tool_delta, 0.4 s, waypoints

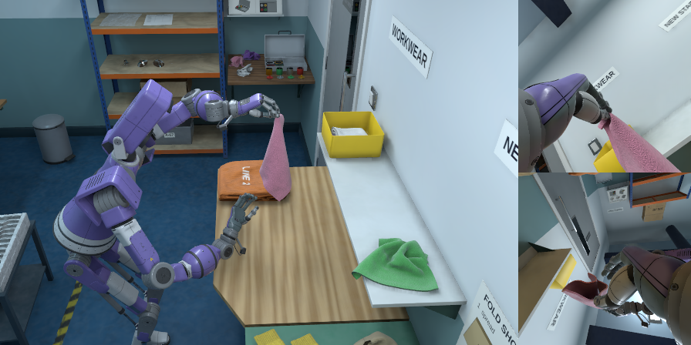R -10 1118 1436, 69 -73 3, -16 -11 98, 45, tips 15 17 124, 21 76 125, 4 77 125, -13 77 122. L 64 750 1488, 87 49 7, -50 86 12, 0, tips 12 -44 124, 22 -51 126, 2 -52 128, -12 -47 122. Base. Camera 2141, 0 56 83, 100 -1 0

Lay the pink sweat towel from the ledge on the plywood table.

R508500509491495470500t500500500i500500500m500500500r500500500 L499497496500503502500t510461476i497525486m502517490r500500500 B500500500
